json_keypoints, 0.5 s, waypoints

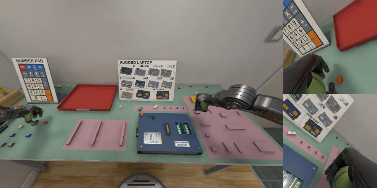R 430 -302 910, -1 0 -100, 100 -1 -1, 0, tips 21 44 80, 17 46 124, 6 43 75, -10 41 66, -23 39 59. L 422 614 822, -3 1 -100, -94 -33 2, 16, tips 18 -25 106, 17 -68 107, 6 -43 74, -10 -41 66, -21 -39 60. Base. Head 0 42. Camera 104 1 1318, 74 0 -67, 0 -100 0
{"right": {"points": [430.9, -302.3, 1029.7, 420.1, -301.7, 909.7, 440.1, -302.0, 909.6], "thumb": [21.1, 44.1, 80.2], "index": [17.4, 46.3, 124.0], "middle": [6.0, 43.4, 74.6], "ring": [-10.3, 40.7, 66.2], "little": [-22.5, 38.6, 59.4]}, "left": {"points": [425.4, 612.0, 941.5, 405.3, 607.8, 821.9, 439.1, 619.6, 821.2], "thumb": [17.6, -25.0, 106.2], "index": [17.4, -68.2, 107.4], "middle": [6.4, -43.3, 74.3], "ring": [-9.6, -40.6, 66.0], "little": [-20.9, -38.7, 60.0]}, "base": [0.0, 0.0, 0.000], "head": [0.000, 0.734]}

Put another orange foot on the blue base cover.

{"right": {"points": [430.8, -302.4, 1029.7, 420.0, -301.8, 909.8, 440.0, -302.0, 909.6], "thumb": [21.5, 44.3, 81.0], "index": [17.0, 48.2, 124.8], "middle": [6.1, 43.6, 74.6], "ring": [-10.3, 40.0, 66.8], "little": [-22.5, 38.4, 60.1]}, "left": {"points": [424.0, 609.6, 892.7, 405.5, 603.6, 772.9, 439.2, 615.3, 772.5], "thumb": [17.5, -24.8, 106.2], "index": [17.5, -67.7, 107.3], "middle": [6.4, -43.3, 74.5], "ring": [-9.7, -40.6, 65.7], "little": [-20.6, -38.7, 60.0]}, "base": [0.2, -0.1, 0.000]}
